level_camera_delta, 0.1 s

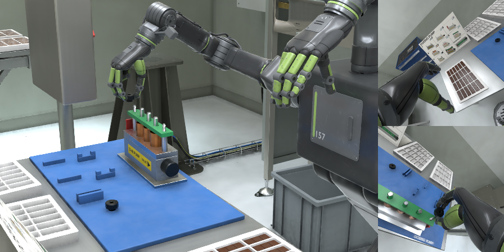R -165 429 1541, -1 100 0, -89 -1 -45, 22, tips 15 26 124, 24 62 125, 6 64 125, -10 42 56, -22 42 51. L 196 282 1005, 0 100 0, 87 0 49, 96, tips 15 12 123, 21 -106 124, 4 -106 125, -13 -107 122, -28 -104 102. Base. Camera 625, 0 32 95, 100 1 0

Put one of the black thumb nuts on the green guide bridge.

R512503510501499499485t502512497i499494498m500496498r499501499l500500500 L500500500 B500500500
